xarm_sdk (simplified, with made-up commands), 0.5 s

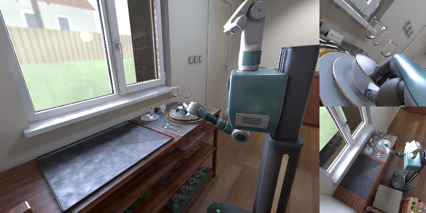R 426 -395 815, 27 -51 -82, 39 -72 57, 0, tips 16 38 124, 23 53 126, 4 52 125, -12 54 121, -27 65 109. Base. Camera 104 696 1245, 43 -85 -31, -90 -43 -7
arm.set_servo_cartesian([426.1, -394.8, 815.4, 145.0, 0.2, 27.9])
arm.set_gripper_position(0)
arm.move_thumb(16.0, 38.4, 124.4)
arm.move_index(23.5, 53.0, 125.6)
arm.move_middle(4.0, 51.8, 124.6)
arm.move_ring(-11.8, 53.9, 121.5)
arm.move_little(-26.6, 65.5, 109.2)
base.move(0.0, 0.0, 0.0)

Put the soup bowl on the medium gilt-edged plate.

arm.set_servo_cartesian([426.0, -394.8, 815.8, 144.9, 0.2, 27.9])
arm.set_gripper_position(39)
arm.move_thumb(16.0, 35.1, 124.7)
arm.move_index(24.1, 56.3, 125.8)
arm.move_middle(3.9, 54.9, 124.8)
arm.move_ring(-11.8, 57.1, 121.7)
arm.move_little(-26.3, 69.0, 109.2)
base.move(0.1, 0.0, 0.0)
